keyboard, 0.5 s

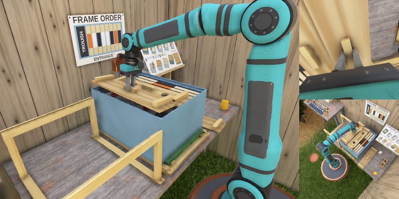R -103 370 904, -10 99 -6, -66 -11 -75, 22. Base. Camera 716, -1 44 90, 100 1 0

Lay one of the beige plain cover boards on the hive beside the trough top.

> d3 f16 s3 j1 x10
